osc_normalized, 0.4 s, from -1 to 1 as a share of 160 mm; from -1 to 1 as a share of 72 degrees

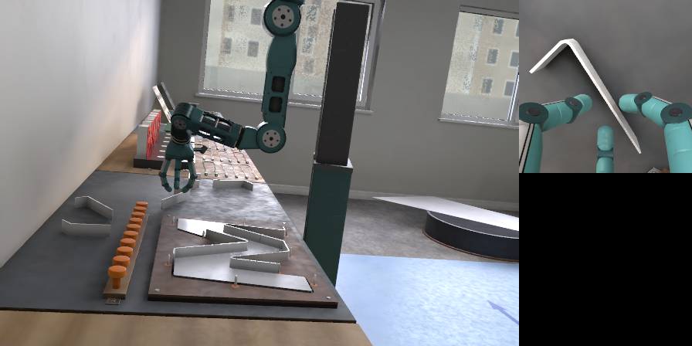R 352 -21 53, 0 0 -100, -30 96 0, 36, tips 0 -26 153, 23 13 152, -23 13 152. Base. Camera -44 1504 422, 9 -98 -19, -99 -11 11

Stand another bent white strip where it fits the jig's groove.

[-0.001, -0.005, -0.052, 0.000, 0.002, -0.007, 0.59, 0.000, 0.025, 0.000, -0.016, -0.010, 0.000, 0.019, -0.009, 0.000, 0.000, 0.000, 0.000]
